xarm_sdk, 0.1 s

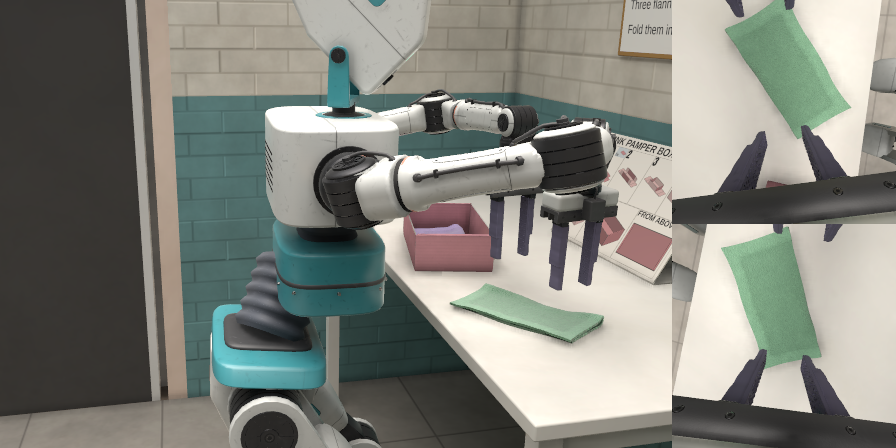R 458 -159 99, 0 3 -100, 98 22 1, 54. L 417 20 99, 0 -2 -100, -97 -22 0, 54. Base. Camera -164 -1275 536, 17 95 -27, 99 -17 1
right.set_servo_cartesian([457.7, -158.6, 98.5, 179.7, -1.6, 102.7])
right.set_gripper_position(356)
left.set_servo_cartesian([417.2, 19.6, 98.5, 179.9, -1.4, -77.1])
left.set_gripper_position(359)
base.move(0.0, 0.0, 0.0)

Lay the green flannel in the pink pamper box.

right.set_servo_cartesian([443.0, -157.3, 99.0, 180.0, -1.9, 95.3])
right.set_gripper_position(359)
left.set_servo_cartesian([427.3, 15.1, 98.9, 180.2, -1.8, -84.9])
left.set_gripper_position(362)
base.move(0.0, 0.1, 0.0)
